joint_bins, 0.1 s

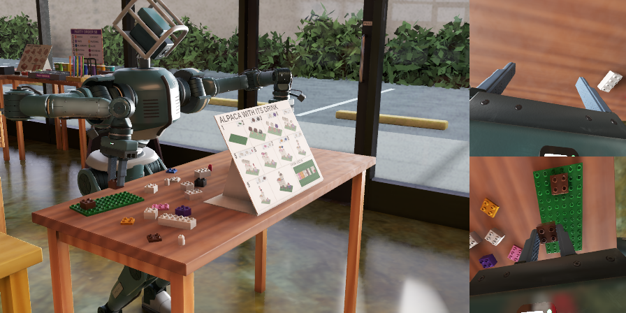R joints 127 82 -124 121 -92 95 -53, 356 -398 77, 1 -17 -99, -100 -1 -1, 30. L joints 111 79 -100 113 98 -98 34, 380 382 117, 0 0 -100, 0 -100 0, 110. Torso joints 221. Base. Camera 1520 -1263 503, -62 74 -24, 77 64 1

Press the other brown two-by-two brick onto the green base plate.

125 136 127 133 123 127 133 3 128 128 128 128 128 128 128 255 128 128 128 128
